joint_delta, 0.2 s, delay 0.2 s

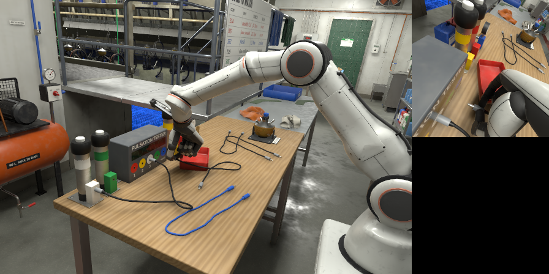R joints 9 39 79 -46 62 88, 753 -179 53, 20 21 -96, -6 -97 -22, 0, tips 25 53 154, 26 79 156, 9 64 89, -15 61 79, -31 60 72. Torso joints 503. Base. Camera 233 664 531, 39 -85 -35, -89 -44 8

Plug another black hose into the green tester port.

R492543439489528504500t505528484i506474484m500499500r500500500l501500500 B500500500
